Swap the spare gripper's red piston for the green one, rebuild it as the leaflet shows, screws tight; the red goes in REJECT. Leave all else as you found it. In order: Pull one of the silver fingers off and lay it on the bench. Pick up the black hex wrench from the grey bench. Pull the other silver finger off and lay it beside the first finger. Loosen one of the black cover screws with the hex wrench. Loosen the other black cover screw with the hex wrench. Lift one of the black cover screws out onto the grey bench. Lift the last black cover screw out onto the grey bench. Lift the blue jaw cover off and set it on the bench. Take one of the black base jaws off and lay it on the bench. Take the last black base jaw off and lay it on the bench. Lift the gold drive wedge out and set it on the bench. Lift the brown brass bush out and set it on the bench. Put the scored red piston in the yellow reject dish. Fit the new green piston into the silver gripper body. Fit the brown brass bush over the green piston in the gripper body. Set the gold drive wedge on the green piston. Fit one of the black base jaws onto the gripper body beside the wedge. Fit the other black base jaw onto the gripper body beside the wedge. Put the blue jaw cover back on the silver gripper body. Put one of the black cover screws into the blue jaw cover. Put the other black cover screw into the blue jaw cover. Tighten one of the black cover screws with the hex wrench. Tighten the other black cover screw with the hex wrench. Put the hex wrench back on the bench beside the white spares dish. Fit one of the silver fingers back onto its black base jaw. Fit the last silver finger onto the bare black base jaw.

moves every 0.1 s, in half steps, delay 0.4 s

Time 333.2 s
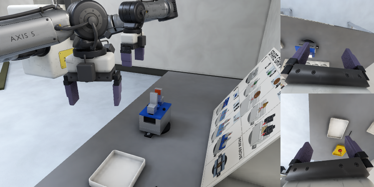C523 R472549355500600500600500493093e397518325 L491548440500600500544500590094e531501511

hold
hold
hold
hold
hold
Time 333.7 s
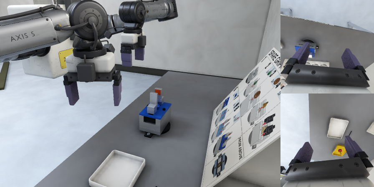C523 R472549355500600500600500493093e397518325 L492548440500600501544500590094e531501511

done
